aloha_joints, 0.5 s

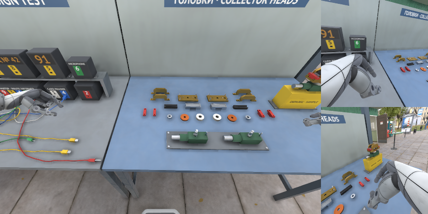R joints -33 65 28 138 32 -66 109, 449 -561 1045, 58 27 -77, 42 -91 0, 15, tips 16 29 122, 18 73 124, 7 47 80, -11 43 71. L joints -4 64 20 118 93 -67 31, 515 437 1029, -1 -64 -77, -100 1 0, 15, tips 15 -28 134, 16 -73 136, 7 -47 80, -11 -43 71. Torso joints 735. Base. Head 0 46. Camera 133 -3 1435, 69 0 -72, 0 -100 0
[-0.065, 1.112, 0.356, 2.053, 1.626, -1.172, 0.536, 0.15, 0.015, -0.028, 0.134, 0.016, -0.073, 0.136, 0.007, -0.047, 0.080, -0.011, -0.043, 0.071, -0.575, 1.138, 0.481, 2.411, 0.566, -1.160, 1.904, 0.15, 0.016, 0.029, 0.122, 0.018, 0.073, 0.124, 0.007, 0.047, 0.080, -0.011, 0.043, 0.071, 0.735, 0.000, 0.000, 0.000, -0.001, 0.801]

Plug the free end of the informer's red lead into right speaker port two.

[-0.065, 1.111, 0.358, 2.049, 1.629, -1.172, 0.532, 0.15, 0.015, -0.028, 0.134, 0.016, -0.073, 0.135, 0.007, -0.047, 0.080, -0.011, -0.043, 0.071, -0.574, 1.139, 0.480, 2.413, 0.563, -1.164, 1.906, 0.14, 0.016, 0.029, 0.122, 0.018, 0.073, 0.124, 0.007, 0.047, 0.079, -0.011, 0.044, 0.071, 0.735, 0.000, -0.043, 0.000, -0.001, 0.801]
